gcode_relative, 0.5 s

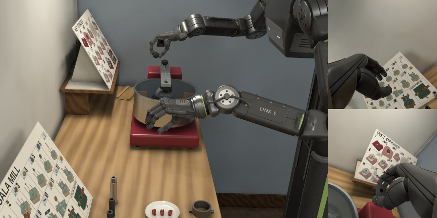R 493 -365 310, 36 2 -93, 85 -41 32, 25, tips 13 21 104, 20 58 105, 5 59 105, -9 36 47, -18 35 43. L 501 310 303, 57 0 -82, -82 0 -57, 22, tips 12 -22 104, 18 -57 106, 3 -57 106, -11 -58 102, -23 -59 92. Base. Camera 528 1307 795, -4 -91 -40, -100 3 5

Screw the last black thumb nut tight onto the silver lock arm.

T1 G91 G1 X-23.4 Y-22.7 Z-19.5 A-1.4 B12.3 C13.7 S10.0
T1 M100 (thumb) -0.2 4.8 -1.1
T1 M100 (index) -0.6 -1.4 -0.3
T1 M100 (middle) 1.0 -1.0 0.5
